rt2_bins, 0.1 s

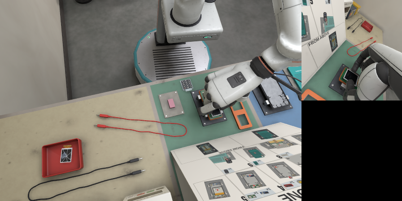R 641 -29 33, 8 0 -100, 21 -98 2, 14, tips 24 42 154, 25 91 156, 9 64 89, -14 61 80, -31 60 72. Camera 797 -280 605, -35 5 -94, 11 99 1

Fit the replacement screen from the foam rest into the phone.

0 128 129 127 128 128 128 255 128 127 129 127 129 129 128 128 128 128 128 128 128 128 128
